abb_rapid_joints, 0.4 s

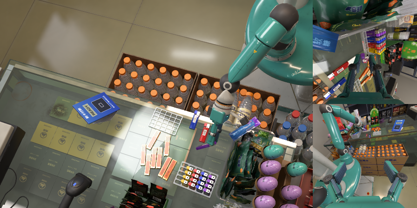R joints 0 13 88 47 97 89, 402 -93 304, -24 90 -36, 96 17 -21, 96. L joints 65 -6 118 -84 21 -11, 186 697 109, 4 74 -68, 25 65 72, 23. Torso joints 507. Camera 42 1155 1681, 23 -31 -92, -93 -34 -12
T_ROB_R: MoveAbsJ [0.4,13.0,87.6,47.0,96.9,89.3], vmax, fine, tool0;
T_ROB_R: g_MoveTo 96.0;
T_ROB_L: MoveAbsJ [65.2,-5.9,117.8,-84.0,20.8,-10.7], vmax, fine, tool0;
T_ROB_L: g_MoveTo 22.8;
Set_torso [507.1];

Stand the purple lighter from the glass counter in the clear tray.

T_ROB_L: MoveAbsJ [68.8,-3.3,112.2,-81.1,18.3,-57.6], vmax, fine, tool0;
T_ROB_L: g_MoveTo 11.3;
